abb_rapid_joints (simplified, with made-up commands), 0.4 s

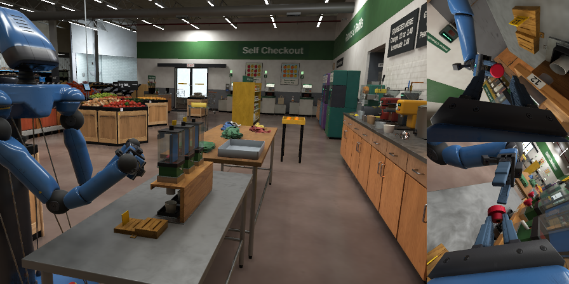R joints -17 34 94 72 -104 68, 504 127 233, -27 88 -39, 42 47 78, 22. L joints 33 4 135 80 -100 -1, 451 197 242, 54 -81 -24, 55 55 -63, 56. Torso joints 493. Base. Camera 1215 -1154 634, -27 95 -18, 96 27 3
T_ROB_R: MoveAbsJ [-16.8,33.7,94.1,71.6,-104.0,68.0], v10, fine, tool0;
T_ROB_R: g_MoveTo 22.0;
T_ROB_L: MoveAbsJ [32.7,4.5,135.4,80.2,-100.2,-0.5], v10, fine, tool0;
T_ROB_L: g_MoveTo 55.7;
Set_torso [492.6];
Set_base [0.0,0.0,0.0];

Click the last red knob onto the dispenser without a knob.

T_ROB_R: MoveAbsJ [-16.9,33.5,94.0,72.0,-103.5,68.2], v10, fine, tool0;
T_ROB_R: g_MoveTo 0.3;
Set_base [-0.1,-0.1,0.0];
